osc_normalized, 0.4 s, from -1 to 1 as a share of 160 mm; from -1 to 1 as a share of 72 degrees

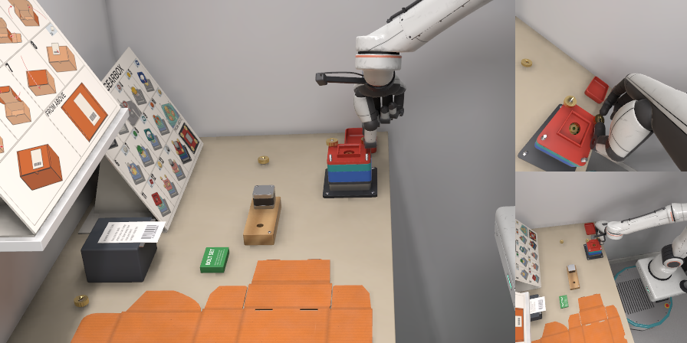R 430 -284 882, 1 -4 -100, 1 -100 4, 6, tips 24 46 154, 26 85 156, 9 62 100, -14 57 90, -30 56 81. Base. Camera 423 1433 1677, 13 -89 -44, -99 -11 -9

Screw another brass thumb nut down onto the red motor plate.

[0.002, 0.017, 0.003, 0.000, 0.003, -0.631, 1.00, 0.007, 0.012, 0.001, 0.003, -0.013, -0.001, 0.001, 0.007, -0.021, -0.001, 0.008, -0.015, -0.006, 0.005, -0.018, 0.000, 0.000, 0.000]
